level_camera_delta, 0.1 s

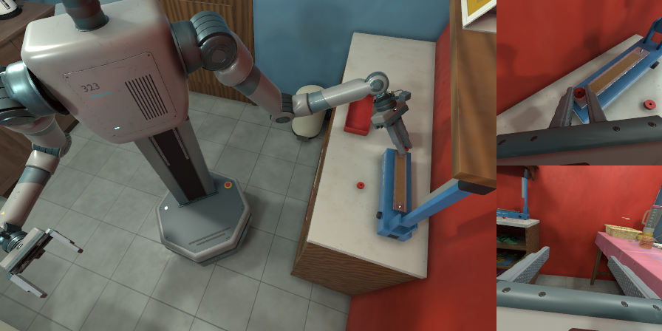R -618 763 126, 89 7 -44, -44 0 -90, 128. L 527 737 525, 47 66 -59, -78 0 -63, 24. Base. Camera 841, -5 84 54, 100 6 0

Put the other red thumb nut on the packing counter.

R500500500 L488497501500501500477 B500500500
